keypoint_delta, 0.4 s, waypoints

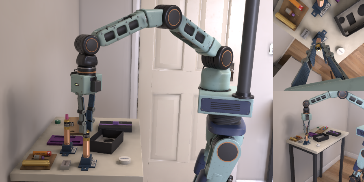R -163 356 1072, -1 100 -1, 56 1 83, 21. Base. Camera 498, 1 21 98, 100 -3 0

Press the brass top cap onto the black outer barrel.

R499504499513501519491500485 B500500500
